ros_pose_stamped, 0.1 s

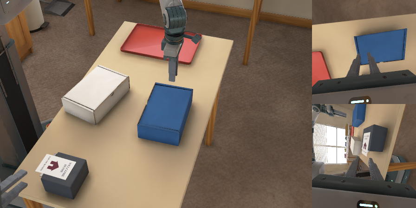R 352 -500 114, 6 93 -36, -2 -36 -93, 36. L 685 73 162, 0 0 -100, 3 -100 0, 26. Base. Camera 967 -1016 1106, -22 68 -70, 95 30 -1
right_pose: {position: {x: 0.3523, y: -0.4998, z: 0.1142}, orientation: {x: -0.824, y: 0.025, z: -0.018, w: 0.566}}
right_gripper: {position: 0.0359}
left_pose: {position: {x: 0.6846, y: 0.0730, z: 0.1619}, orientation: {x: -1.000, y: -0.016, z: 0.000, w: 0.002}}
left_gripper: {position: 0.0263}
base: {forward: 0.0000, left: 0.0000, turn_left: 0.000}

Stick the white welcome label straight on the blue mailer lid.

right_pose: {position: {x: 0.3514, y: -0.4827, z: 0.1017}, orientation: {x: -0.793, y: 0.023, z: -0.021, w: 0.608}}
left_pose: {position: {x: 0.6848, y: 0.0731, z: 0.1618}, orientation: {x: -1.000, y: -0.016, z: 0.000, w: 0.002}}
